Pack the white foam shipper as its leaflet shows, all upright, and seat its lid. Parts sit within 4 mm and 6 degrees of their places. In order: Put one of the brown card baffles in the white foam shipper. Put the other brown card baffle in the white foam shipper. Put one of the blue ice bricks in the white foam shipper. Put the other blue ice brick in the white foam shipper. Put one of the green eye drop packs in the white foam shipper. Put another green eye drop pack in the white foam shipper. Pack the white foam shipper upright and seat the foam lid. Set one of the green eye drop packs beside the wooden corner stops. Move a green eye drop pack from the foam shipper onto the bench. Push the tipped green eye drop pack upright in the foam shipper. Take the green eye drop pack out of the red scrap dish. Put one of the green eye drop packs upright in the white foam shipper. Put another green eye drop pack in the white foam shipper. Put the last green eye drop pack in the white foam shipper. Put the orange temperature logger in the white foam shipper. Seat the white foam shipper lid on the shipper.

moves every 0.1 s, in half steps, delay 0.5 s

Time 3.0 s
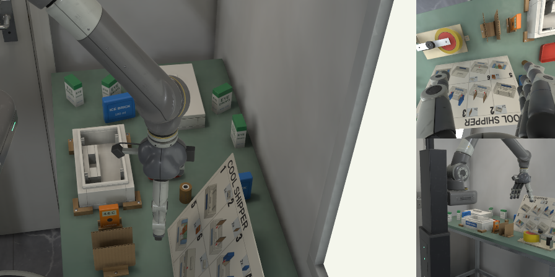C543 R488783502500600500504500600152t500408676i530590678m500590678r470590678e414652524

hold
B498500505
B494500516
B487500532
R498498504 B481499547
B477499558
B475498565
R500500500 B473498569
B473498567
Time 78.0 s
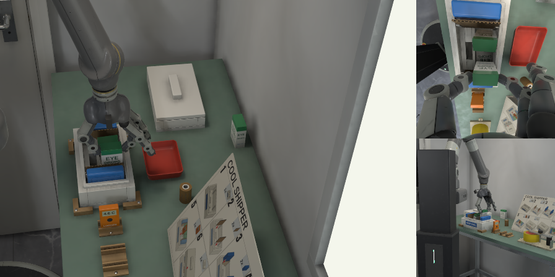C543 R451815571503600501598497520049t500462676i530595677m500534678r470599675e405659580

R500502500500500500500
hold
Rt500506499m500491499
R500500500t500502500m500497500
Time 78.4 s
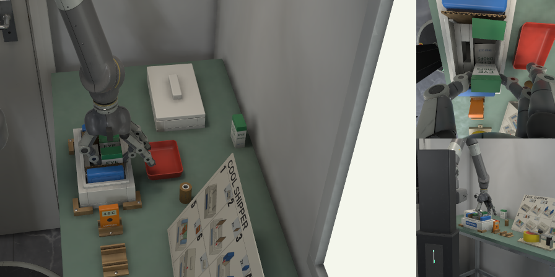C543 R451824570503600501598497520048t500463675i530595677m500534677r470599675e413663579

Rt500499500m500501500
R500498500t500498500m500502500
R500496500t500497500m500503500
R500486500t500496500m500504500
R500474500t500493500i500515492m500506500r500513492
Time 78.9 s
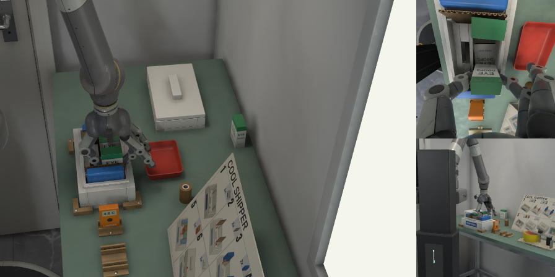C543 R451824570503600501598497520049t500463675i530595677m500535678r470599675e414663579

R505458504i500520488r500519488
R515448509500498500500i500521487m500504500r500519487
R540458524496482498500i500516489r500512491
R565474537493466497500i500510492
R581490547491456497500i500505495r500505496
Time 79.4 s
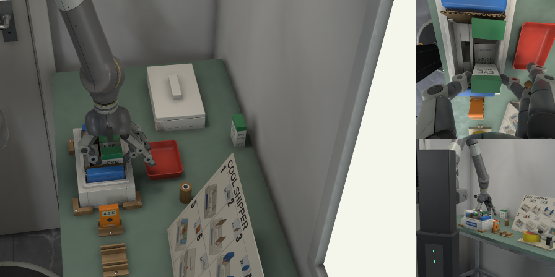C543 R452822570503600501598497520057t500459675i530595676m500539678r470599675e413663579

R587498548491452494500i500504496r500505496
R585500549492450491500i500503497r500505496
R587506548495448489500t500503501i500503497e529530522
R588508550497448488500
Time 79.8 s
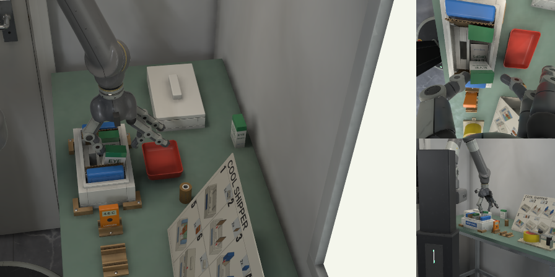C543 R457813574504600500596496529066t500454675i530621661m500543678r470618663e404659580

R587500548497450488500t500501500i500503497
R586498547498450489500i500507494
R586500547500450488500
R586500547500450488500i500508493
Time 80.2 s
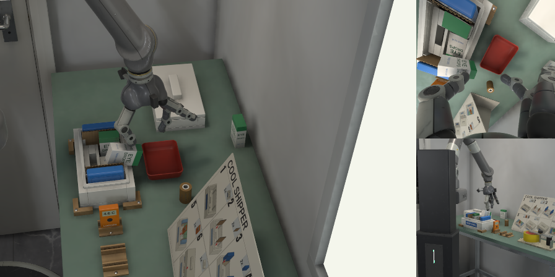C543 R476812584509600495579496562068t500453675i530619662m500544678r470623658e408664587

R584500548501450487500i500503497
R583500546501450487500
R586500544504450488500
R587500546504450488500
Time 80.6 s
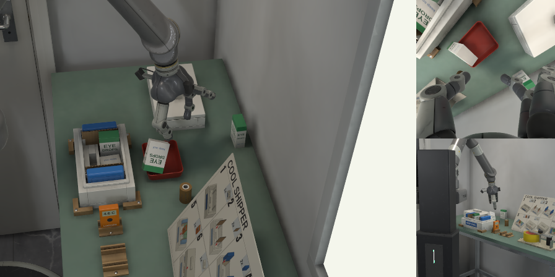C543 R496812595517599497549494587066t500454676i530620661m500544678r470625657e416671589

R586504544505452489500
R575516542506460491500
R562528533504472492500
R539532520504486495500e529542497
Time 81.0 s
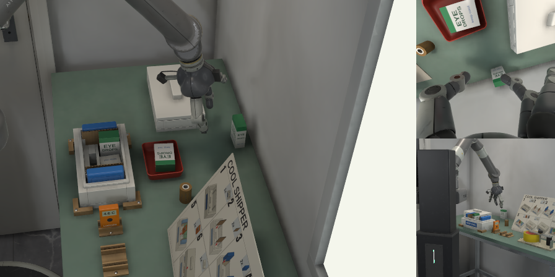C543 R514812605524597505511492599066t500454676i530624657m500544678r470625657e426677586

R515526509e516526502
R502514503
hold
hold
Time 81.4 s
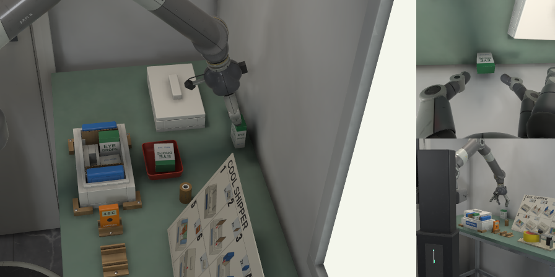C543 R532815615527595516478490597066t500454676i530625657m500544678r470625657e438686579

hold
R500508500
R500520500
R500534500
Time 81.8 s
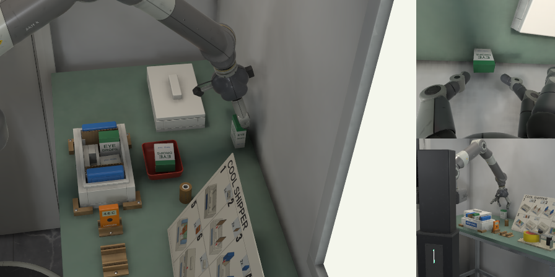C543 R536819617527595518475489596066t500454676i530625657m500544678r470625657e443693579

R500542500
R500536500
R500524500
R499512498
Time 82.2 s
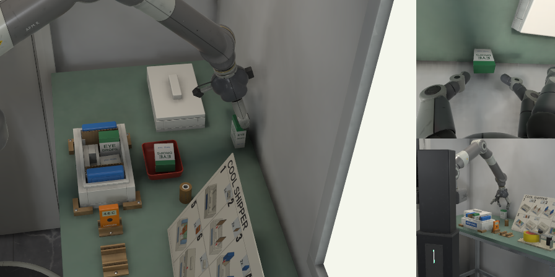C543 R536820617528594518475489596066t500454676i530625657m500544678r470625657e443694579

hold
hold
hold
Rt500504500m500496500
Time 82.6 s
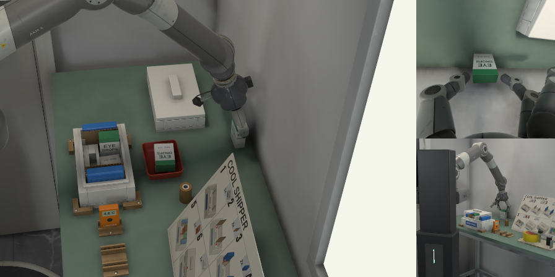C543 R536828617528594518475489596066t500454676i530625657m500544678r470625657e446698579

Rt500505500
Rm500495500
Rt500505500m500496500
Rt500505500m500496500
Rt500505500m500496500
Rt500505500m500496500
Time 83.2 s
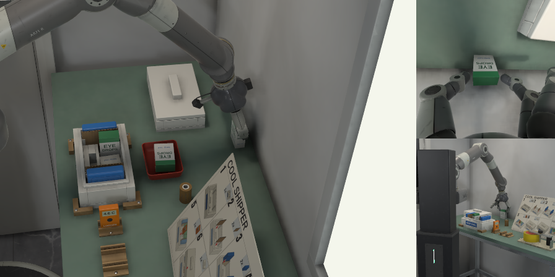C543 R536829617528594518475489596065t500455676i530625657m500543678r470625657e446699579

Rt500501500m500499500
Rt500502499i500496503m500496499r500497503
Ri500493506r500494505
R498498501t500503499i500493506m500495499
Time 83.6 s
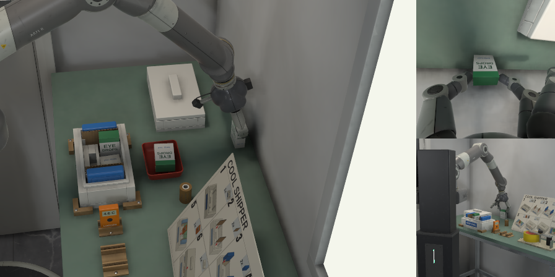C543 R536829617528594518475489596055t500460676i530625657m500538678r470625657e446699579

R500488500i500493505r500495504
R500472500t500503500i500493505r500495504
R500446500i500494504r500494504
R497424499
R489406495r500497502
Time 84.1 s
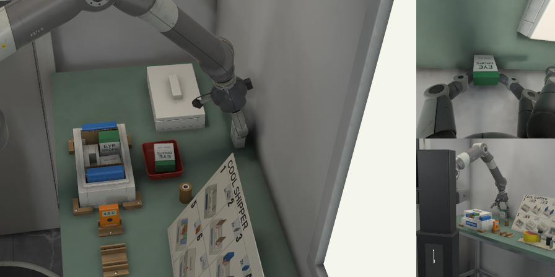C543 R536829617528594518475489596051t500462676i530621660m500536678r470622659e446699579

R475404488498502501500i500499501r500498502
R451420480498518501500
R428442471501536502500
R412468464501548502500r500500499e415434534
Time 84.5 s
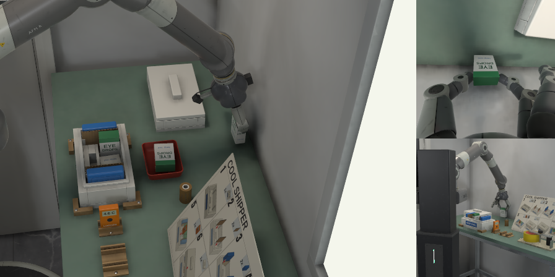C543 R536823617528594518475489596051t500462676i530613666m500536678r470615665e444695579

R404488460498552501500
R402498459498554501500r500500499
R403500458498554501500
R402502457497554502500
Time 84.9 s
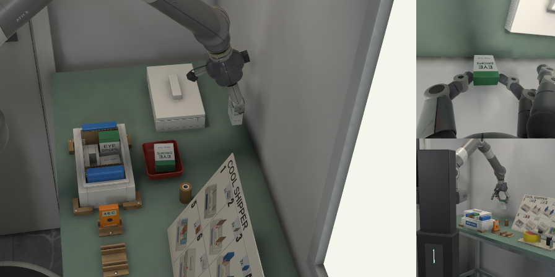C543 R530803614529594516480489597051t500462676i530611667m500536678r470612667e434680577

R402502457497554502500
R403502458498556501500
R403502458498556501500
R403500458497554502500
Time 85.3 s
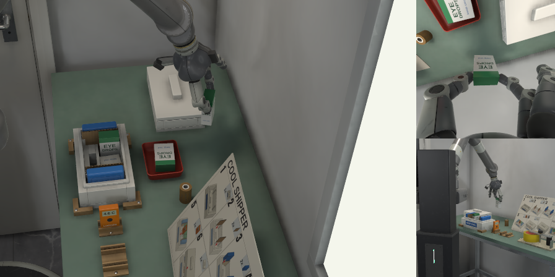C543 R510799606533594506518488598051t500462676i530611668m500536678r470611667e416667584

R404500460497554502500e420504543
R405502457498554501500e423508539
R405502457498554501500e427508531
R412502460497550502500e437508525
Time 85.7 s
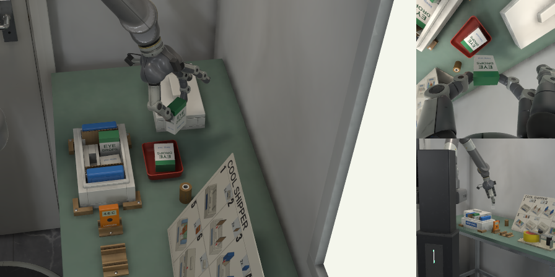C543 R489799596532594493555488582051t500462676i530611668m500536678r470611667e398663593

R425502466497544502500
R449508476498530501500
R471510485497514499500
R488508493
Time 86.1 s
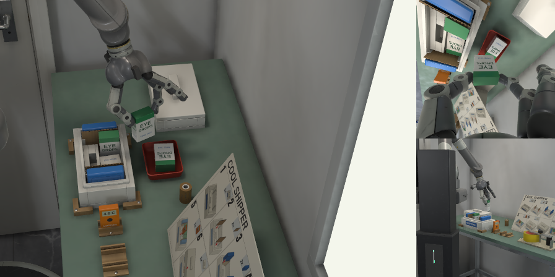C543 R467799587526595481584488554051t500462676i530611668m500536678r470611667e381662600

hold
R500500500499500503500
hold
hold
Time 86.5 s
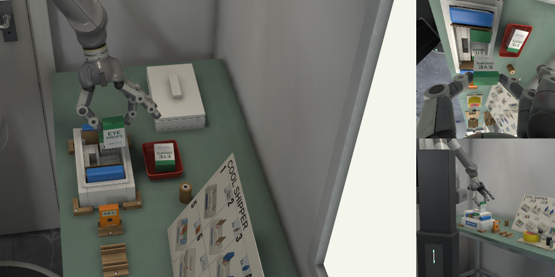C543 R451800580518595474596488525051t500462676i530611668m500536678r470611667e371663603

R499512498
R499526498
R500540500
R500552500
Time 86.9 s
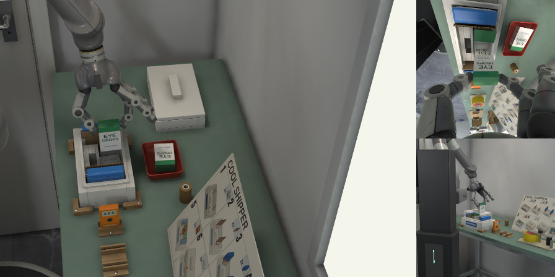C543 R449801579518594472597489523051t500462676i530611668m500536678r470611667e370663604

R500556500
R500554500
R500552500503502501500
R500550500
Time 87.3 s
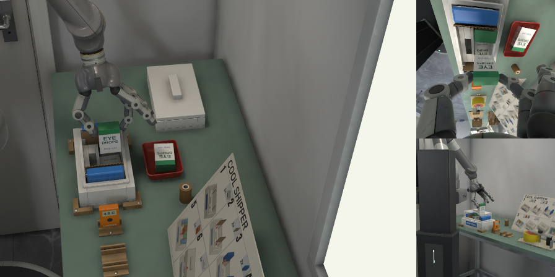C543 R449804579517594472597490523051t500462676i530611668m500536678r470611667e372665605

R500538500
R500526500
R500514500
hold
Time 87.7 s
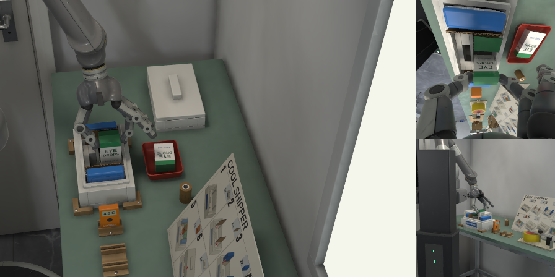C543 R449816579517594471597490523051t500462676i530611668m500536678r470611667e380671611

hold
hold
Rt500506499i500498501m500492499r500498502
R500498500t500508498i500494504m500489498r500495503
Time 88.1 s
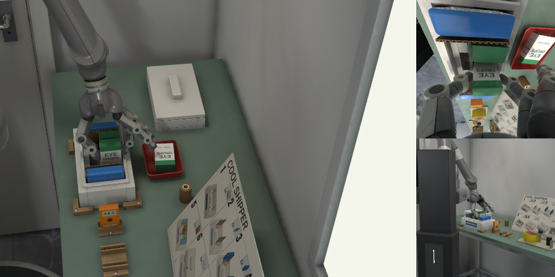C543 R449824579516595472597490522051t500462676i530611668m500536677r470611667e388675613

R500488500i500492505r500493504
R500472500t500508498i500492505m500488498r500492505
R499448498i500493504r500493504
R500432500i500495503r500493504
R499436503i500496502r500493503
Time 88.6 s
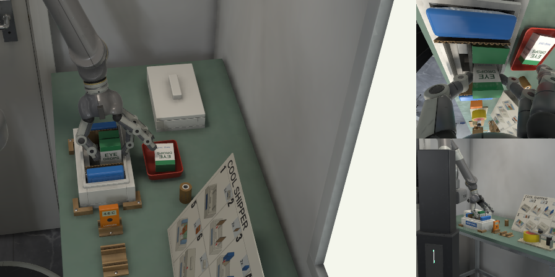C543 R449825579516595472597490522050t500462676i530610668m500536677r470611667e389675613

R496450512
R489468538e446500509
R481480565497500499500i500498500
R473490587
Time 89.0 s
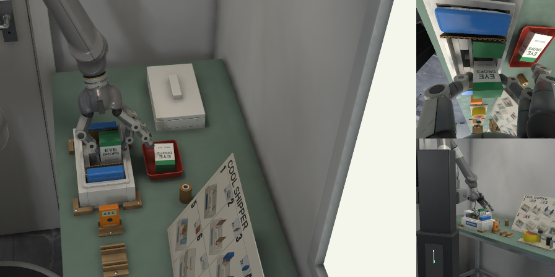C543 R449819579516595473597490522049t500463676i530602673m500535678r470602673e384671610

R468496597i500498501r500499501
R469500602
R467502603
R468508600498500501500
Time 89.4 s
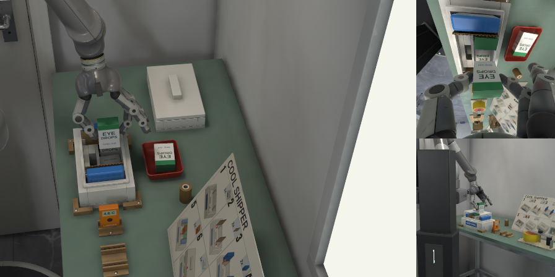C543 R448807582516595473597490522049t500463676i530598675m500535678r470595675e373666607

R470520596
R476546580
R482572560e495562547
R490586535e505564544
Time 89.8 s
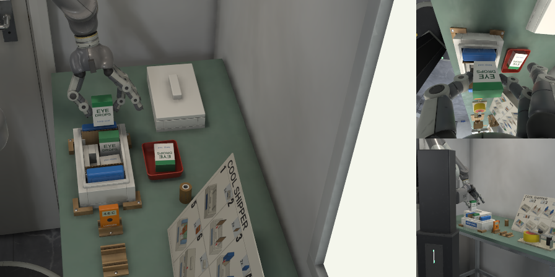C543 R442806603517594472597489522049t500463676i530596676m500535678r470595676e360671613

R495584518e514554536
R499562506e515536523
R500538500e513518513
R500516500
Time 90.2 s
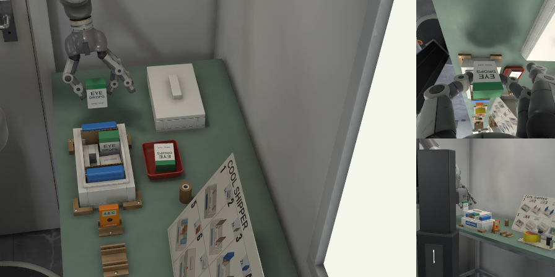C543 R435811624517594470597490522049t500463676i530595676m500535678r470595676e353681621

hold
hold
hold
R502500499
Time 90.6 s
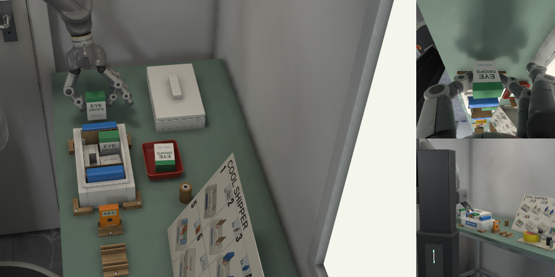C543 R433828629517594470597490522049t500463676i530595676m500535678r470594676e355694629

hold
R502500499
hold
hold
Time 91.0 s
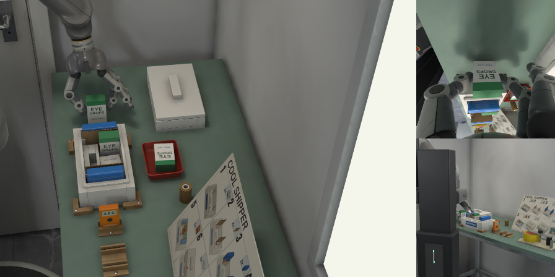C543 R433830629517594471597490523049t500463676i530595676m500535678r470594676e356694630

R500506500
R500514500502500499500
R500520500
R499522498502498499500
R499520498
R500514500
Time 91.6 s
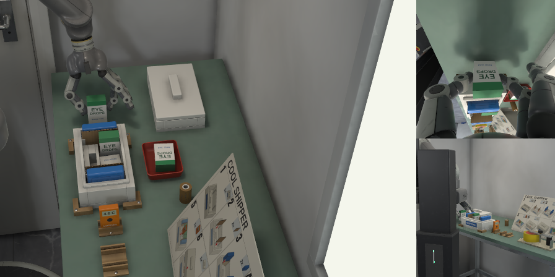C543 R434830629517594471597490522049t500463676i530595676m500535678r470594676e356694630

R500508500
hold
hold
Rt500506499m500491498
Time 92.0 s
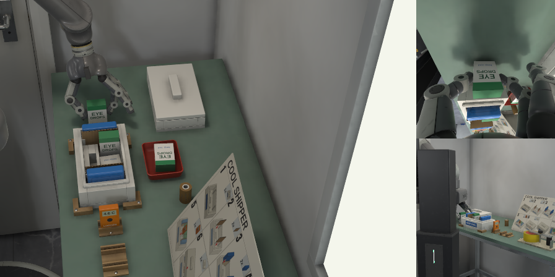C543 R434835629517594472597489523049t500463676i530595676m500535678r470594676e357696631

Rt500502500m500497500
Rt500499500m500501500
Rt500498500m500502500
Rt500496500m500503500
Rt500495500m500504500
Rt500492500i500514492m500507500r500515492
Rt500494500i500522487m500505500r500520489
Ri500523485r500520488
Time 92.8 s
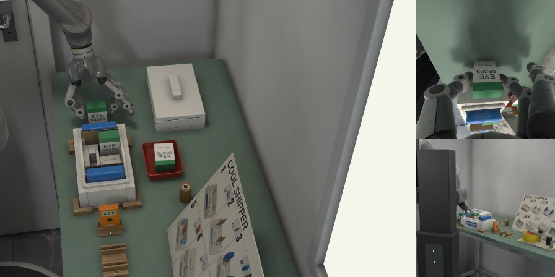C543 R434836629518594472597489523052t500462676i530595676m500537678r470594676e358697632

Ri500515489r500516489
R500498500i500509493m500501500r500511491
R500488500i500505496r500507494
R500472500i500503497
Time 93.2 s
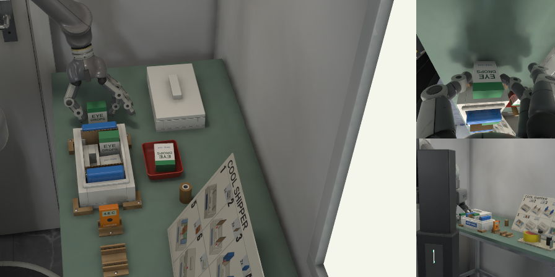C543 R434837629518594472597489523063t500456676i530602673m500542678r470602673e358697632

R500444500r500502498
R501422497
R504412488
R510418475500500500500
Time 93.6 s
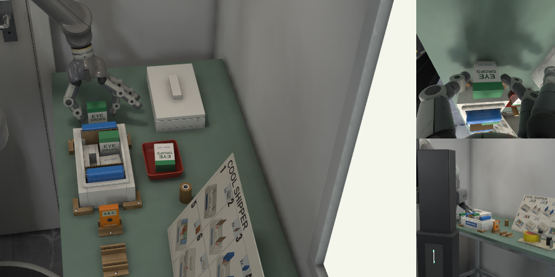C543 R434836629518594472597489523067t500454676i530623659m500544678r470622660e358697631

R523440447508500504500
R531466420517502511500e568424443
R539486403522502515500e590432441
R541496399523502513500e594448443
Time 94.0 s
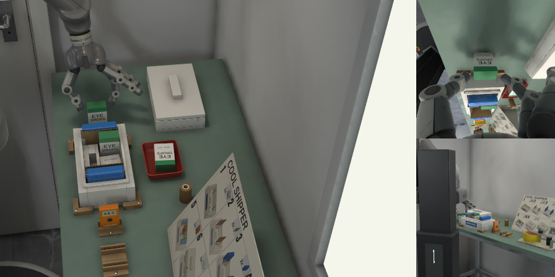C543 R434823629518595473597488523067t500454676i530624657m500544678r470624657e355689627

R537498407522502512500e594458443
R530498418519500511500e583470448
R524500439514500507500e561482462
R517500460509502503500e540488474
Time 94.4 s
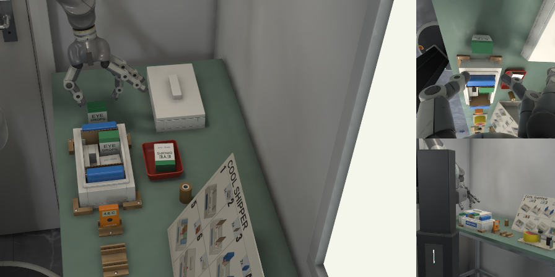C543 R439811616513597482597491522067t500454676i530624657m500544678r470624657e361674616

R507498481
R501500494501500502500
hold
hold
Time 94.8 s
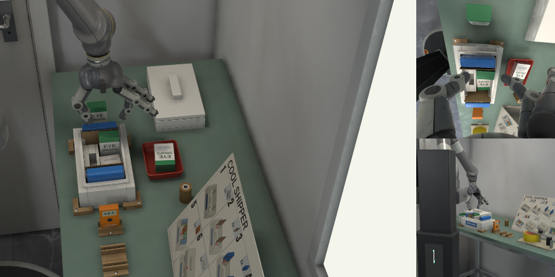C543 R446811597504600497598497520067t500454676i530624657m500544678r470624657e381664603

R500512500500502500500
R500526500500504500500
R503542501500504500500
R501552502500504500500
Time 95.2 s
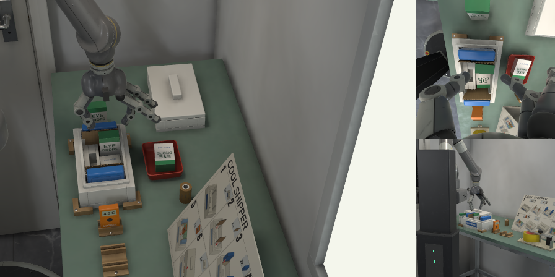C543 R447811593502600501598498520067t500454676i530624657m500544678r470624657e387663599

R500546500
R499530498
R499514498
hold
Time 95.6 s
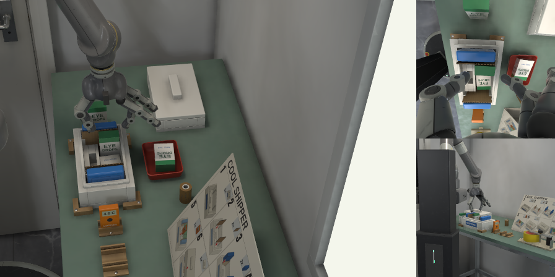C543 R447815593502600501598498518067t500454676i530624657m500544678r470624657e389664601

hold
hold
hold
R498500501
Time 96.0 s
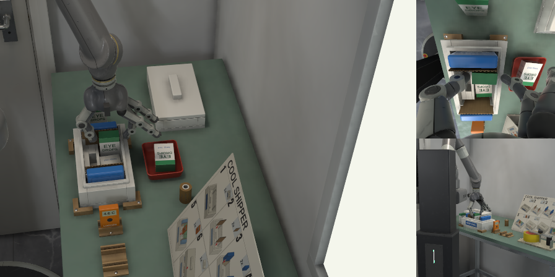C543 R447824593502600500599498517067t500454676i530624657m500544678r470624657e396670604

hold
R498498501
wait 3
Rt500505500m500495500
hold
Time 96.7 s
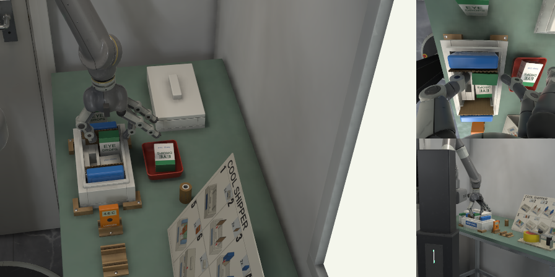C543 R447824593502600500599498517067t500454676i530624657m500544678r470624657e397670604

Rt500505500m500495500
Rt500505500m500495500
Rt500505500m500495500
Rt500505500m500495500
Rt500499500m500495500
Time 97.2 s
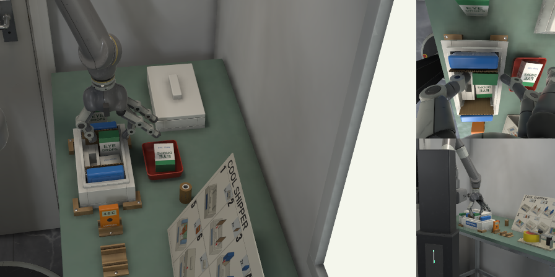C543 R447824593502600500599498517064t500456676i530624657m500542678r470624657e396670604

Rt500501500m500499500
Rt500504499i500498502m500495499r500498502
Rt500508499i500495505m500491498r500493506
Rt500509498i500493506m500488497r500493506
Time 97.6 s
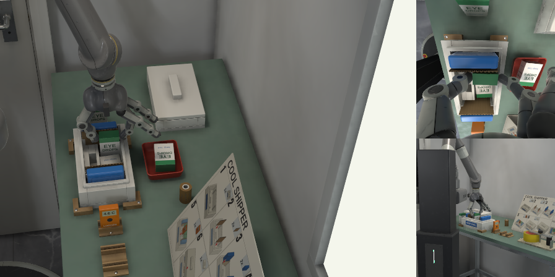C543 R447824593502600500599498517053t500461676i530624657m500537678r470624657e396670604

Ri500492506r500492506
Rt500509498i500492506m500488497r500492506
Ri500492506r500492506
Ri500492505r500492505
Ri500492505r500492505
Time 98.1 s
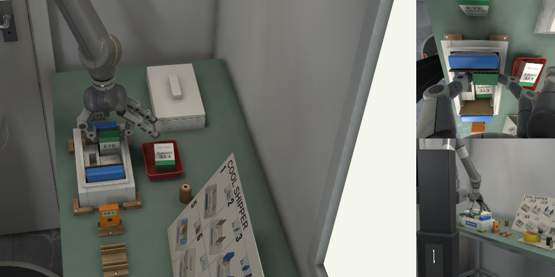C543 R447824593502600500599498517050t500462676i530622659m500535678r470621660e396670604

Ri500492505r500492505
R500494500i500492505r500492505
R500482500i500492504r500492504
R500458500
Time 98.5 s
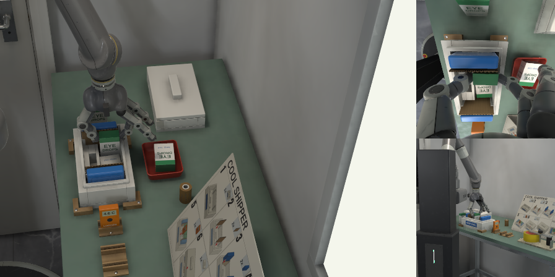C543 R447824593502600500599498517049t500462675i530612667m500534678r470611667e396670604

R500432500i500496502e446464480
R500418500i500496501r500497501e436460472
R500416500e439460466
R498430508
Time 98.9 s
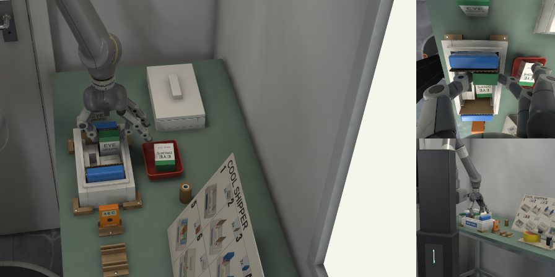C543 R447823593502600500599498517049t500462675i530602673m500534678r470601673e396670604

R494450523
R486470548
R477486575
R469496592
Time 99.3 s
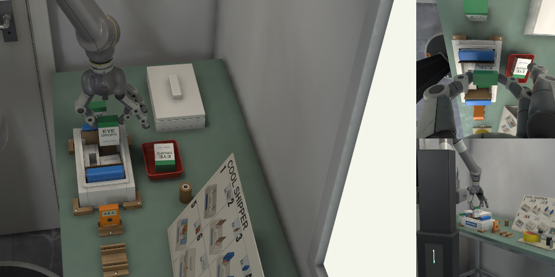C543 R447808593503600501599497517049t500463675i530595676m500534678r470596676e386662599

R466498601e455522537
R467500603
R466500601
R467504596
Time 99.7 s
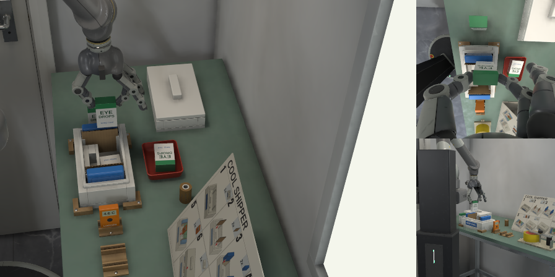C543 R445798601502600501599497517049t500463675i530594676m500534678r470595676e376658595

R472510588
R478532569
R486562545e500544548
R494584520
